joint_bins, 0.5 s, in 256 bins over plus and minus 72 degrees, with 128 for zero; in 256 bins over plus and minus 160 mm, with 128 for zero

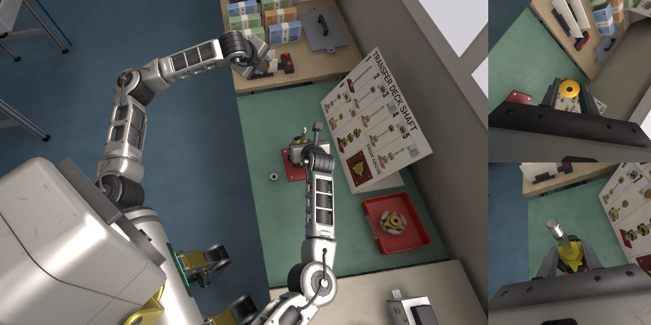R joints 76 -9 -77 46 -97 45 -18, 583 202 162, 30 67 -68, 91 -41 0, 43. L joints 101 63 -88 84 -112 75 124, 584 443 308, 57 23 -79, 79 13 60, 35. Torso joints 403. Base. Camera 237 -134 958, 16 42 -89, 86 -50 -8

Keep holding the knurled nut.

128 137 126 142 125 129 136 107 128 128 128 128 128 128 128 57 128 128 128 128
